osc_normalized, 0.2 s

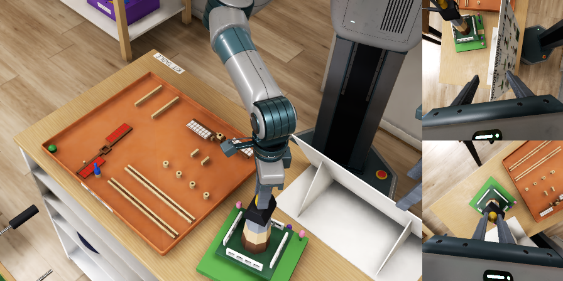R 768 -123 1081, 0 0 -100, -90 -44 0, 25. L 660 169 1131, -2 -22 -98, -99 12 0, 80. Base. Camera 1408 9 2042, -60 -24 -77, -38 93 1

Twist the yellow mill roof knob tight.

[0.000, 0.000, 0.000, 0.009, 0.005, -0.644, 0.79, 0.000, 0.000, 0.000, 0.000, 0.000, 0.000, -0.26, 0.000, 0.000, 0.000]
